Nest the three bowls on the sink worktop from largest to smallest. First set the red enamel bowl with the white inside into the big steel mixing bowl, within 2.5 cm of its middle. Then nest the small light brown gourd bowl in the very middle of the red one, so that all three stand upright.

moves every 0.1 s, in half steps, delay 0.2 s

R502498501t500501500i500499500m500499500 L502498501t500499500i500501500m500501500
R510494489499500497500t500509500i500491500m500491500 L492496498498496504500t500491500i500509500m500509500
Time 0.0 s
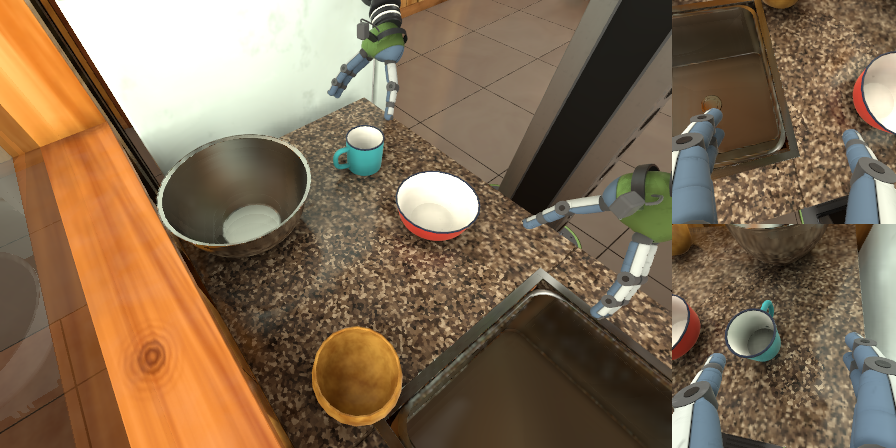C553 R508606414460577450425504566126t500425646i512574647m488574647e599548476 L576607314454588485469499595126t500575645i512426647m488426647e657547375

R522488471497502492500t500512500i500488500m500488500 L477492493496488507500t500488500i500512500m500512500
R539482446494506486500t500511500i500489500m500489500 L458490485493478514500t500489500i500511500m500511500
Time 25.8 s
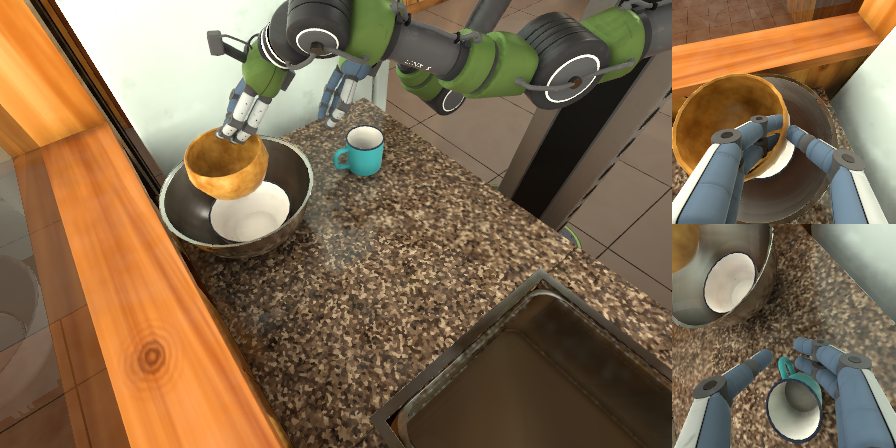C553 R492603395454582466481528594023t500479645i512519647m488519646e563628457 L453585364438575477471506596000t500510644i512493646m488494646e576566373

Li500516492
hold
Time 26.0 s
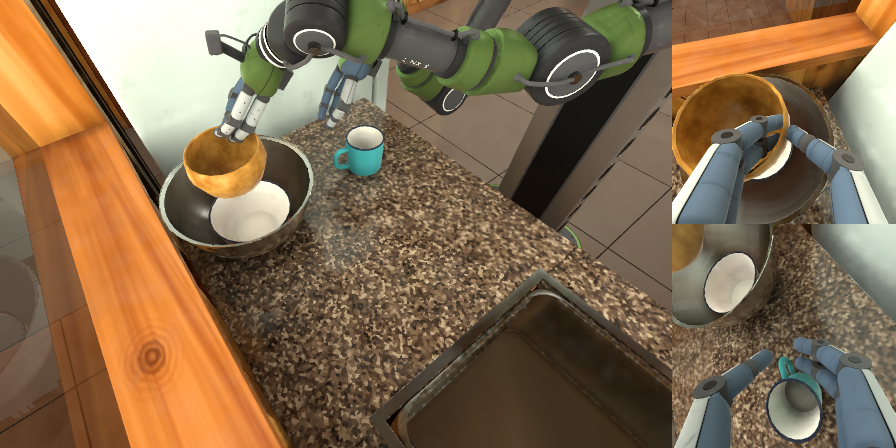C553 R492603395454582466481528594023t500479645i512519647m488519646e563628457 L452585365438575477471505596000t500510644i512493646m488494646e575564373

hold
hold
hold
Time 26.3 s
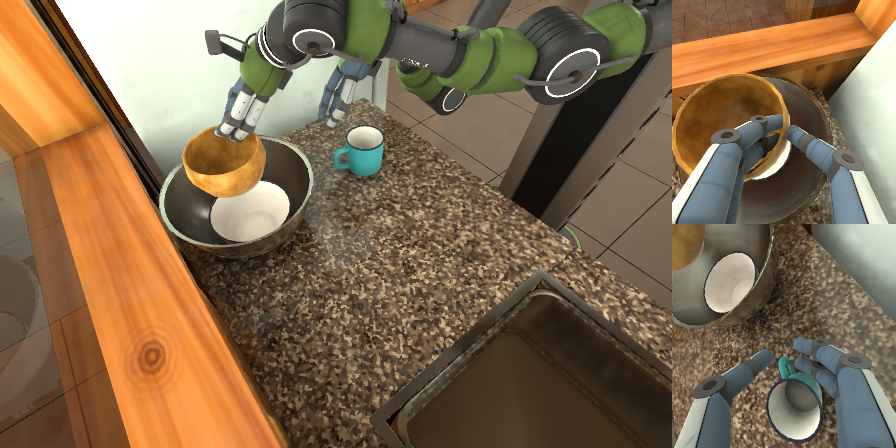C553 R492603395454582466481528594023t500479645i512519647m488519646e563628457 L452585365438575477472505596000t500510644i512493646m488494646e575564374

L507496499
L508496497
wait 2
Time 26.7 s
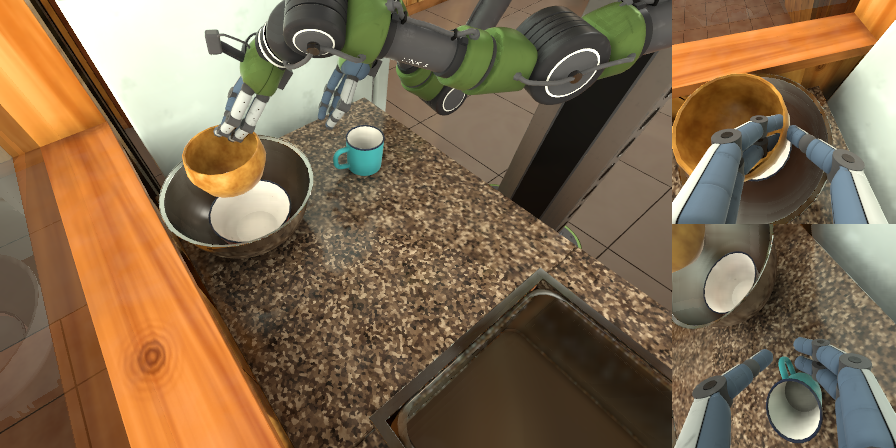C553 R492603395454582466481528594023t500479645i512519647m488519646e563628457 L452585365438575478472505596000t500510644i512493646m488494646e575564373

hold
hold
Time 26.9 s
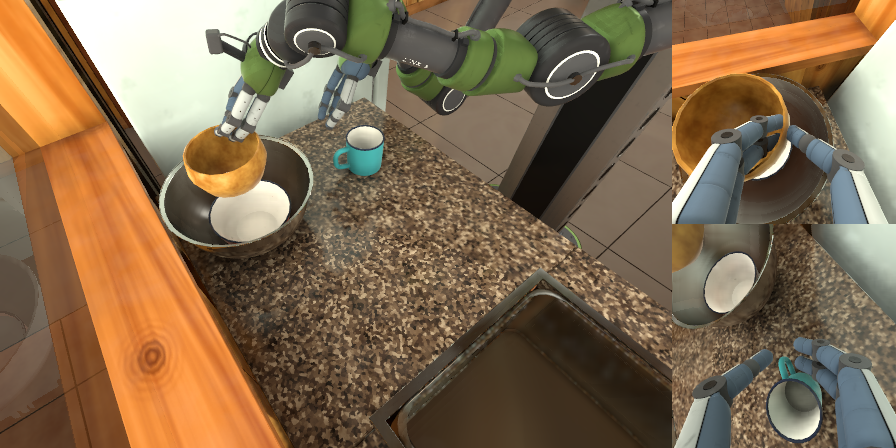C553 R492603395454582466481528594023t500479645i512519647m488519646e563628457 L453585365438575478472505596000t500510644i512493646m488494646e575565373

L507524499
L510552498502500501500
L512578499506500501500t500484493m500515493
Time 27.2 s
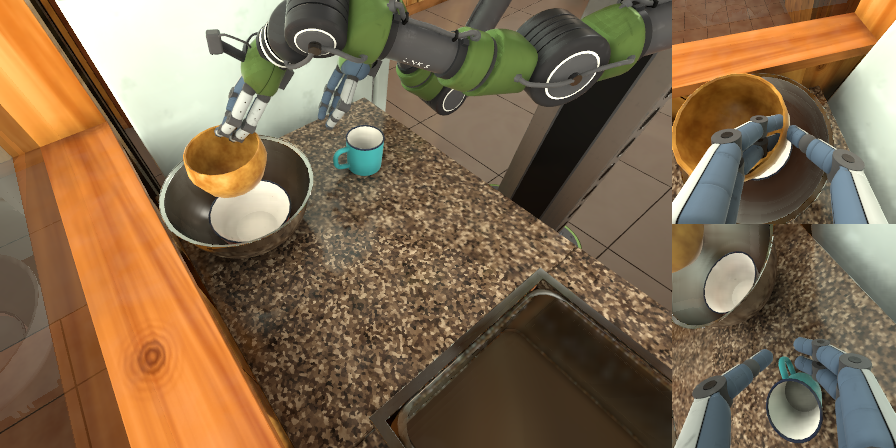C553 R492603395454582466481528594023t500479645i512519647m488519646e563628457 L453585365438575478472505596000t500510644i512493646m488494646e575565373

L513588497512500504500
L511588497514500503500
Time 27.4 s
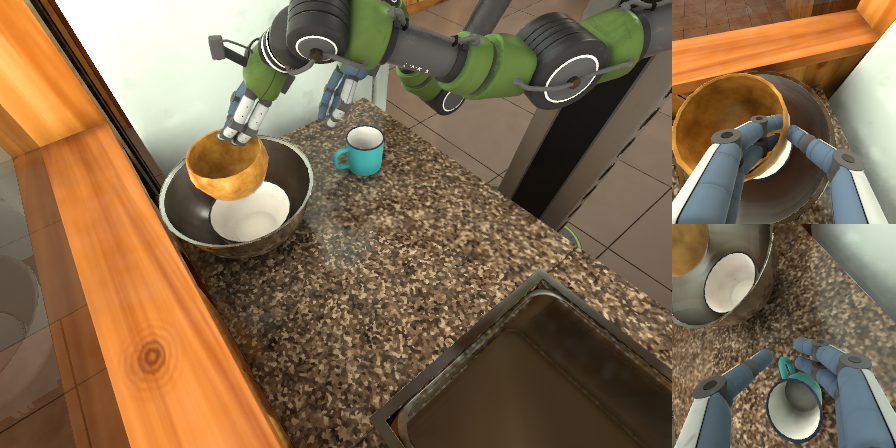C553 R492603395454582466481528594023t500479645i512519647m488519646e563628457 L453588365438575478472505596000t500510644i512493646m488494646e576567373

L509584496516500504500
L505574498514500503500
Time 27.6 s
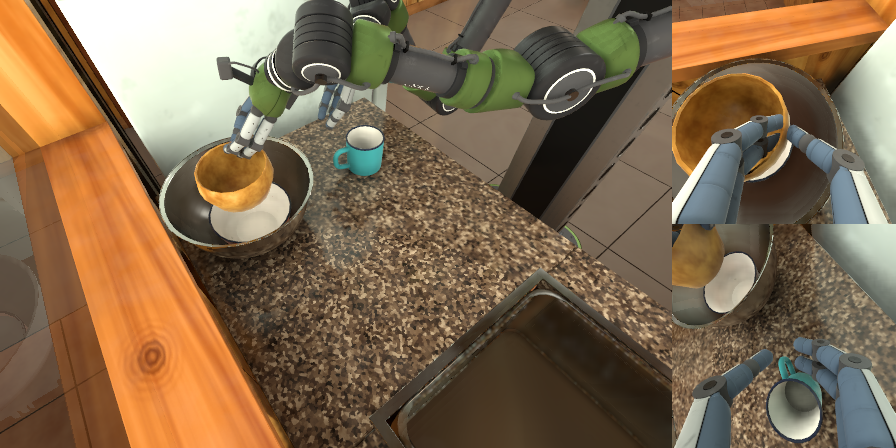C553 R492603395454582466481528594023t500479645i512519647m488519646e563628457 L454595365437575480472502596000t500510644i512493646m488494646e577572373

L505568498512500502500
L504554500510500503500
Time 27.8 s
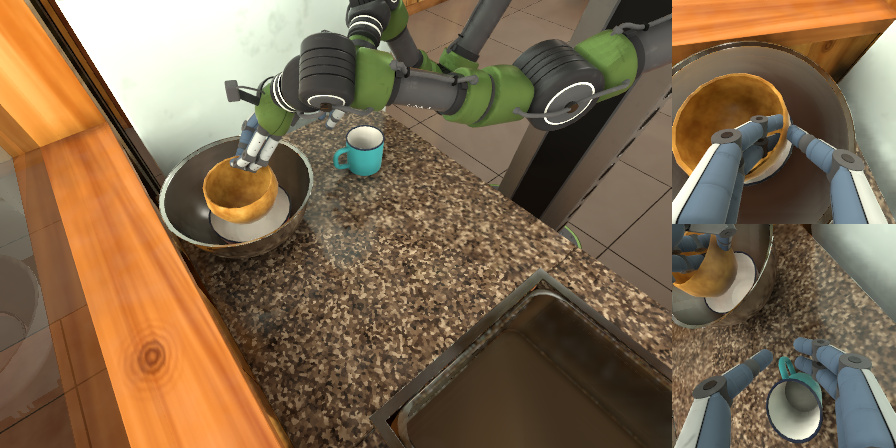C553 R492603395454582466481528594023t500479645i512519647m488519646e563628457 L454603364437576483472498596000t500510644i512493646m488494646e579576372

L505546498508500502500
L504532500505500503500
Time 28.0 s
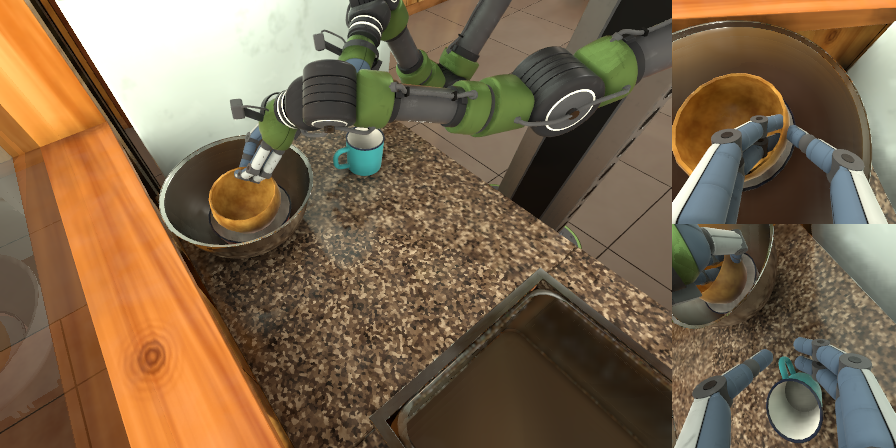C553 R492603395454582466481528594023t500479645i512519647m488519646e563628457 L454609364436576486472494596000t500510644i512493646m488494646e580577371

L504520500
L504510500502500501500
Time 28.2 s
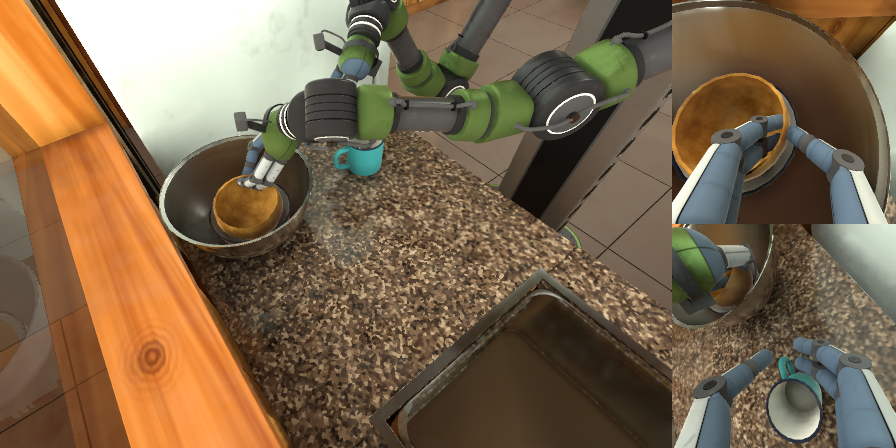C553 R492603395454582466481528594023t500479645i512519647m488519646e563628457 L454612364436576488472492596000t500510644i512493646m488494646e580579371

hold
hold
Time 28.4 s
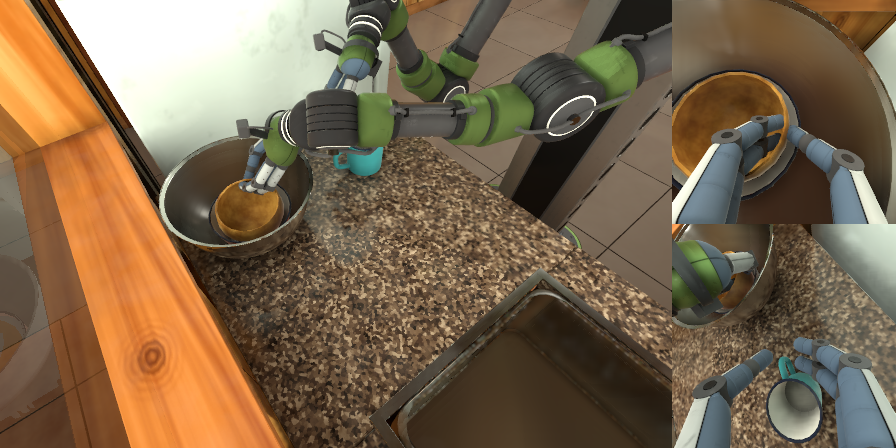C553 R492603395454582466481528594023t500479645i512519647m488519646e563628457 L454615365435576489472490595000t500510644i512493646m488494646e580579371

hold
hold
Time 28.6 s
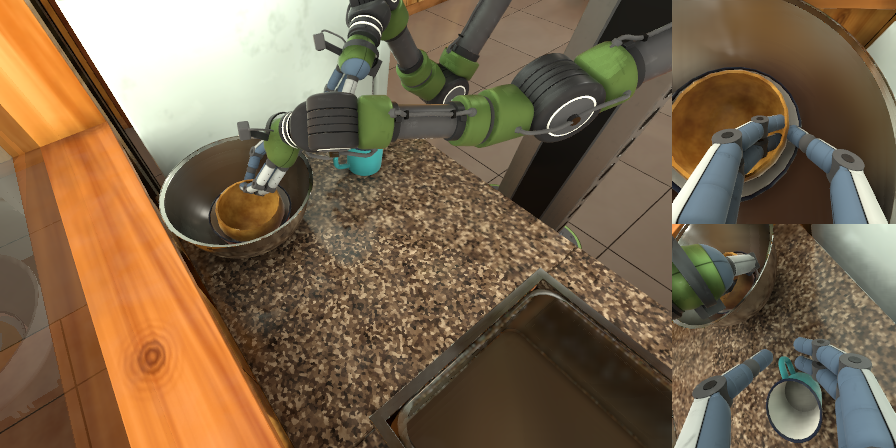C553 R492603395454582466481528594023t500479645i512519647m488519646e563628457 L454616365436576489472490595000t500510644i512494645m488494646e580579371

Lt500487494i500511495m500512494
L505496498t500496498i500504498m500504498
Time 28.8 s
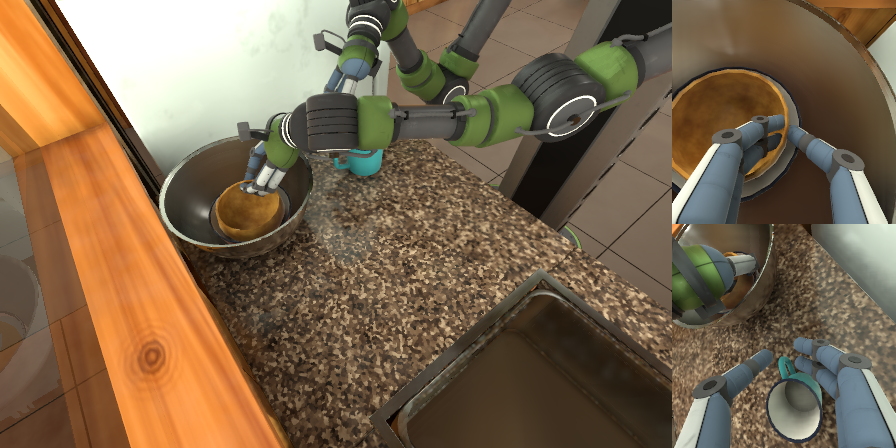C553 R492603395454582466481528594023t500479645i512519647m488519646e563628457 L454616364436576489472490595000t500511644i512494645m488494646e580579371

L505494496t500501500i500499500m500499500
L505492496t500502500i500498500m500498500
L505488496t500503500i500497500m500497500
L505482494t500504500i500496500m500496500
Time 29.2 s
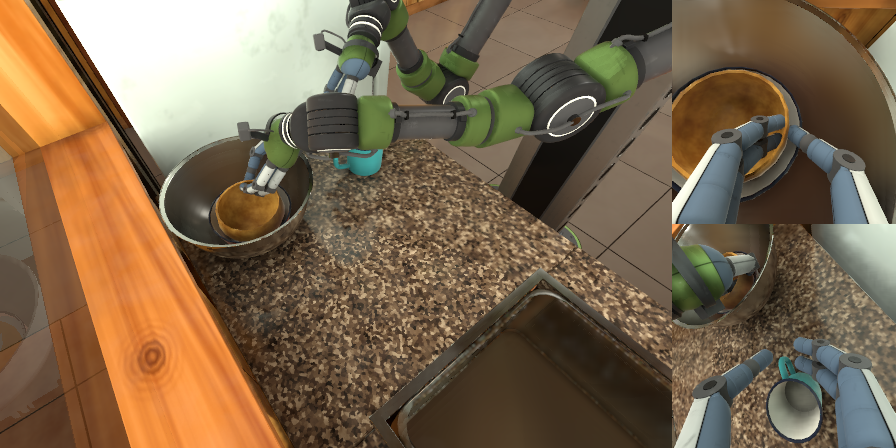C553 R492603395454582466481528594023t500479645i512519647m488519646e563628457 L454616364436576489472490595001t500512644i512493646m488493646e580579370

L507468495t500513500i500486500m500485500
L512452495t500520501i500478501m500477501
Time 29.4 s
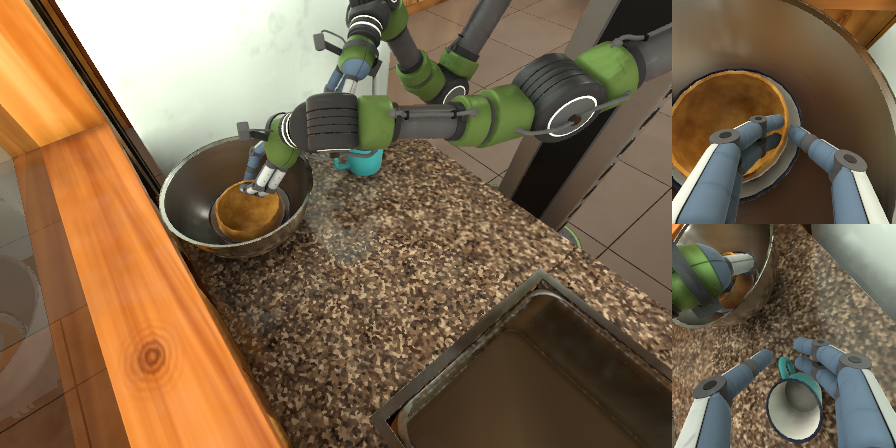C553 R492603395454582466481528594023t500479645i512519647m488519646e563628457 L454616364436576489472490595004t500513644i512491646m488492646e580579370

L522428496t500519501i500479501m500479500
L538412497t500510501
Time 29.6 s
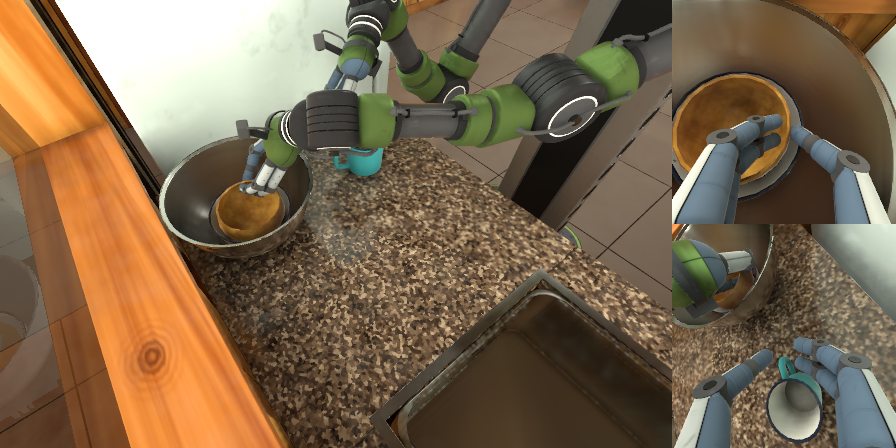C553 R492603395454582466481528594023t500479645i512519647m488519646e563628457 L455614363436576489472490595012t500517645i512488646m488488646e580579370

L558402501
L578400506
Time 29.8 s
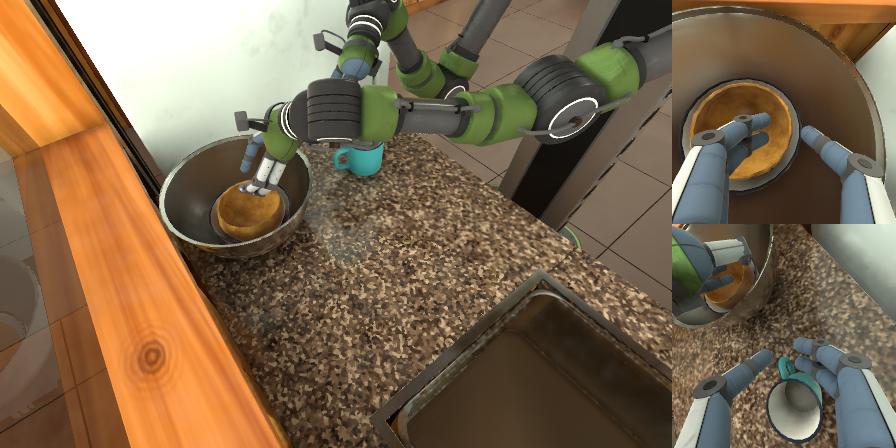C553 R492603395454582466481528594023t500479645i512519647m488519646e563628457 L455609363436576489472489595040t500531645i512474647m488473647e581580370

L593406512
L602416517
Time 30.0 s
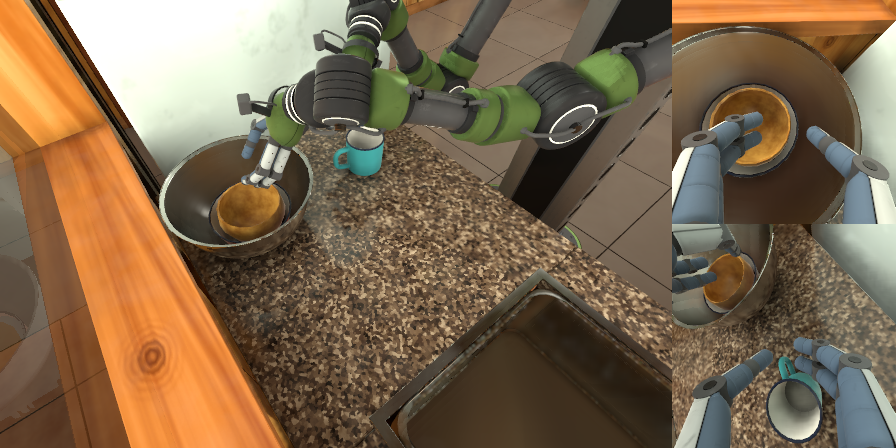C553 R492603395454582466481528594023t500479645i512519647m488519646e563628457 L459601363435576489472489595049t500534646i512468647m488468646e582583370

L601430518
L595442520
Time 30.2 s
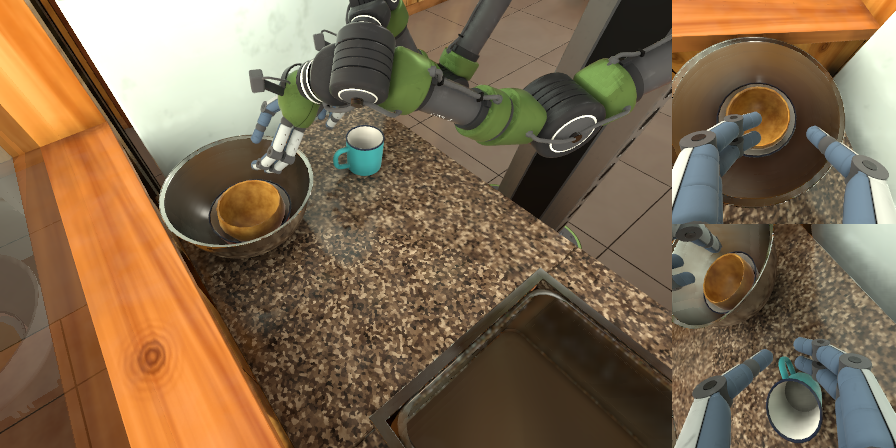C553 R492603395454582466481528594023t500479645i512519647m488519646e563628457 L466593364435575489472489595049t500534646i512467647m488467646e585588370

L579458516
L561470513
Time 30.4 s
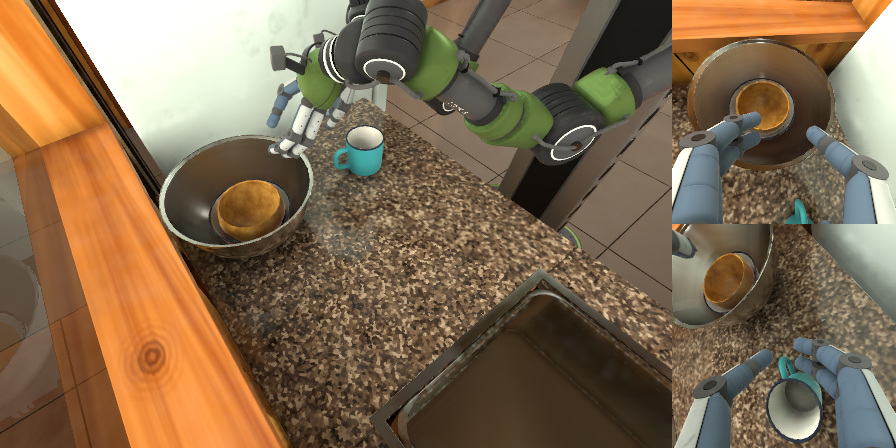C553 R492603395454582466481528594023t500479645i512519647m488519646e563628457 L474587365435575489472489595049t500534646i512467647m488467646e587592370

L540482510
L526488507
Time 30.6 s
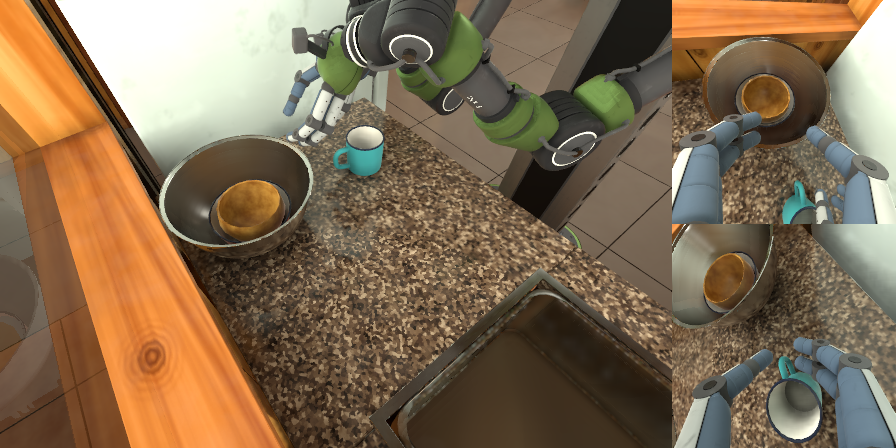C553 R492603395454582466481528594023t500479645i512519647m488519646e563628457 L480584366435575489472489595049t500534646i512467647m488467646e589595371

hold
L508496502
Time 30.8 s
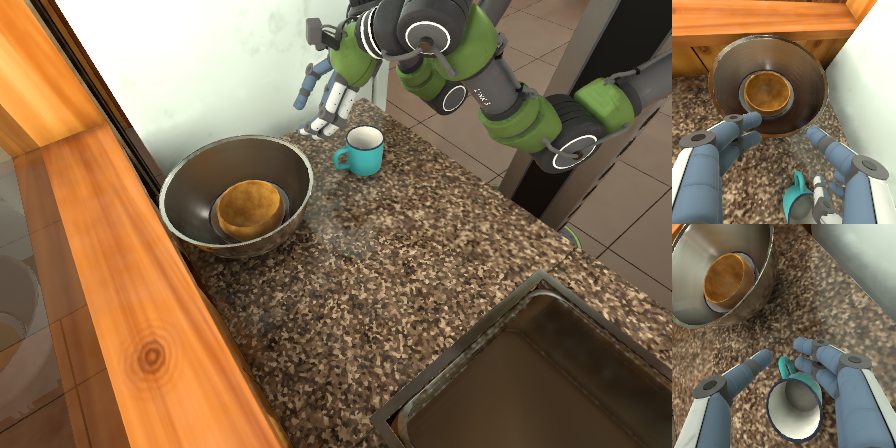C553 R492603395454582466481528594023t500479645i512519647m488519646e563628457 L485581368435575489472489595049t500534646i512467647m488467646e590597371

hold
hold
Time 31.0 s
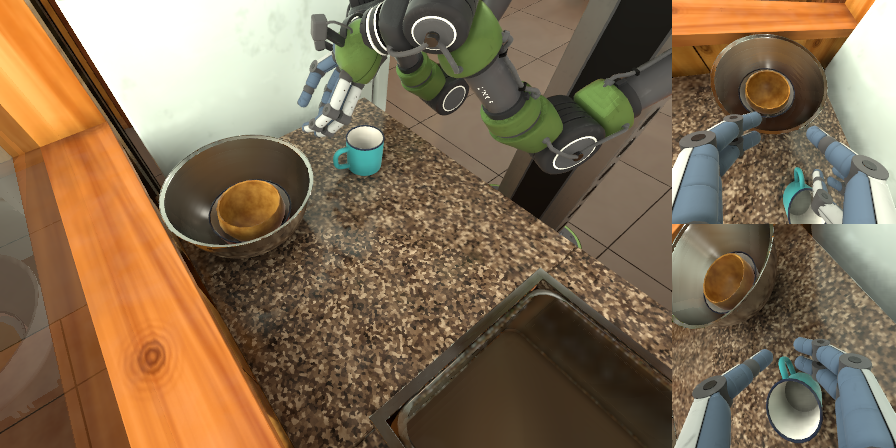C553 R492603395454582466481528594023t500479645i512519647m488519646e563628457 L486580368435576489472489595049t500534646i512467647m488467646e591597371

hold
hold
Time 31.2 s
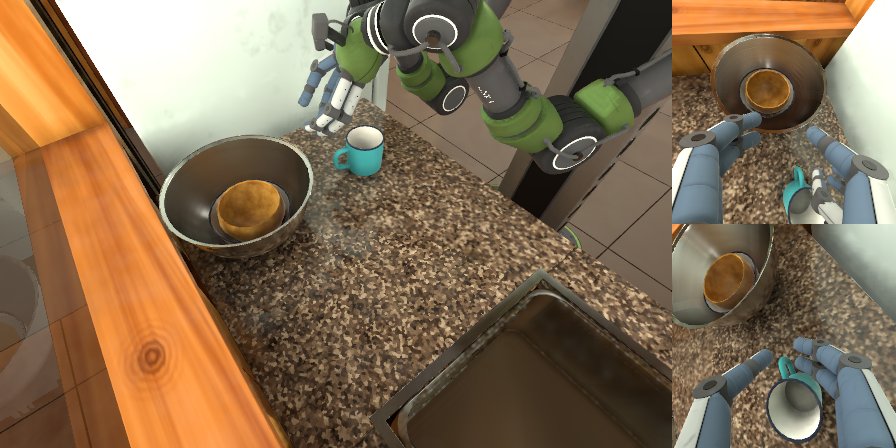C553 R492603395454582466481528594023t500479645i512519647m488519646e563628457 L486580368436576489472489595049t500534646i512467647m488467646e591597371

hold
hold
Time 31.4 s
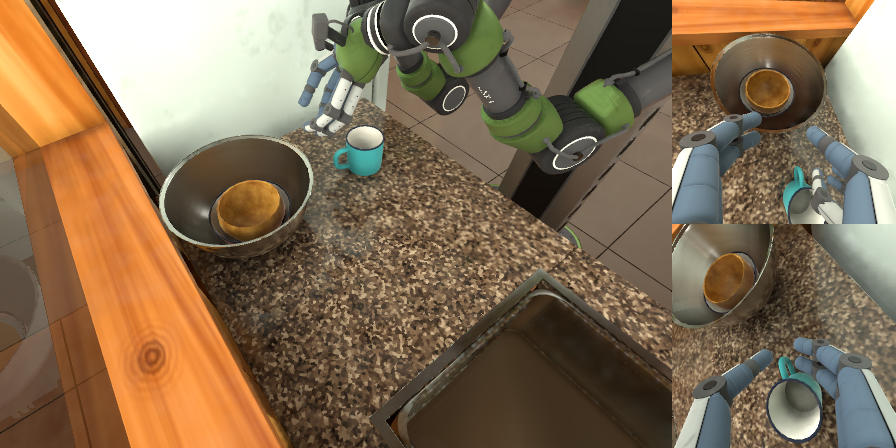C553 R492603395454582466481528594023t500479645i512519647m488519646e563628457 L487580368436576489472489595049t500534646i512467647m488467646e591597371

hold
hold
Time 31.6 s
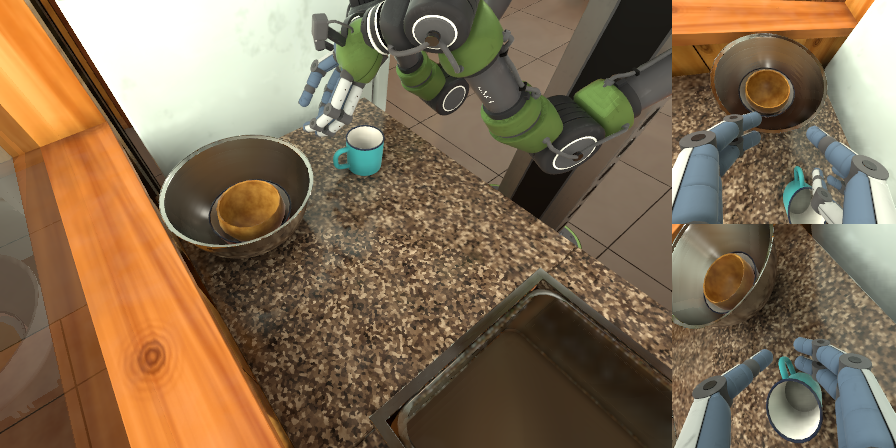C553 R492603395454582466481528594023t500479645i512519647m488519646e563628457 L487580368436576489472489595049t500534646i512467647m488467646e591597371

hold
hold
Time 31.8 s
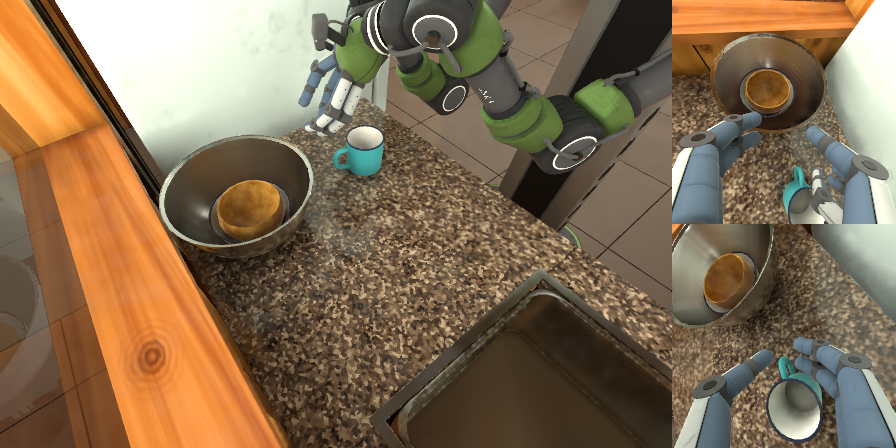C553 R492603395454582466481528594023t500479645i512519647m488519646e563628457 L486580368436576489472489595049t500534646i512467647m488467646e591597371

done
